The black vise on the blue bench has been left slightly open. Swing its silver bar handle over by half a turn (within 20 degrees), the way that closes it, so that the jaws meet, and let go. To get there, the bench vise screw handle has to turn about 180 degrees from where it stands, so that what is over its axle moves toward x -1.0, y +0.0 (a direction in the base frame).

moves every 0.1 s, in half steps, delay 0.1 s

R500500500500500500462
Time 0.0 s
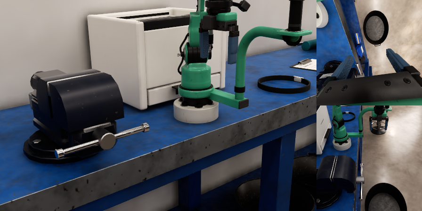C519 R534544460500600500559500419076

R491504496501486503500
R474512489502466508500
R454520483505442513500
R440526478510422517500
R429528473515408520500
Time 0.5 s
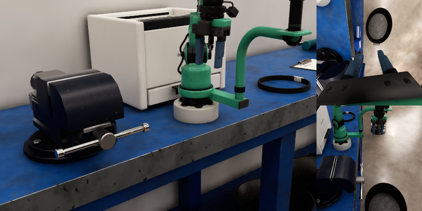C519 R526548456491600502585509448038

R421530470520400521500
R418530470525398520500
R420528472528398519500
R421528470534400518500
R420528469538402519500
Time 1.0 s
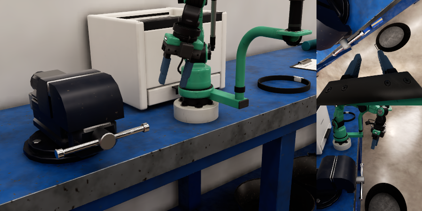C519 R504556448469595507588526540038

R417530469542400517500
R421532470546404515500
R421534470553404515500
R421536470557406515500
R426536471559410514500
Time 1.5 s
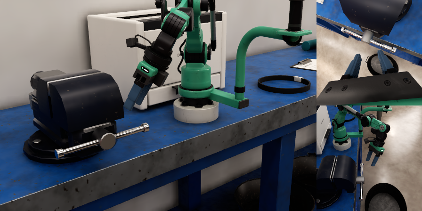C519 R483565440448585511519499598038

R426538471564414513500
R432540472564420510500
R438538477561430510500
R452532481550444508500
R466524486538462505500
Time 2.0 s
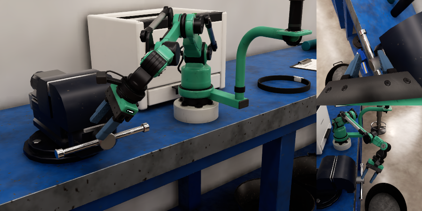C519 R465575434432572514459447575038

R481514492522478503500
hold
R498500499
hold
hold
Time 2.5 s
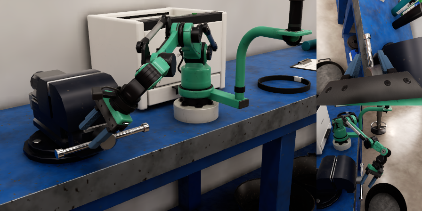C519 R463577433430570514453440565038

R499502502
R489514502
R475526505
R467532506
R464534507
R472528505
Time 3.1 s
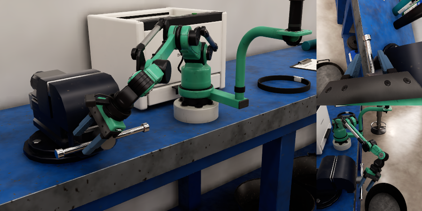C519 R457582434430570514453440565038

R481520504
R490510500
hold
hold
R500500500500498500462
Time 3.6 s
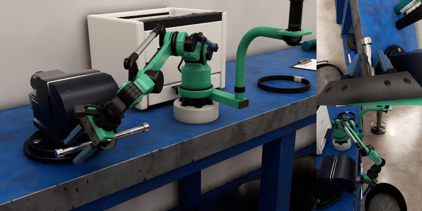C519 R454586435430570514453440565038

hold
hold
hold
hold
hold
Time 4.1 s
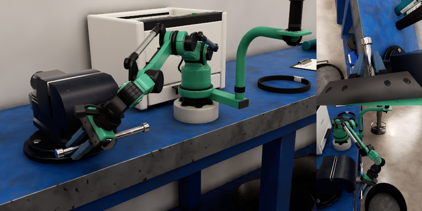C519 R454586435430570514453440565013

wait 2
R502488501495510504500
R503476502490518508500
R505462506483528515500
R512452511476538520500
R519448518471542524500
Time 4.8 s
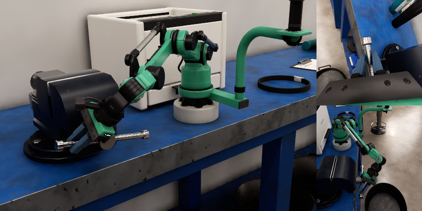C519 R454580435427566517467444576012

R527450524466546528500
R534456528460550533500
R539462532455550537500
R544472535447548541500
R547482537439546546500
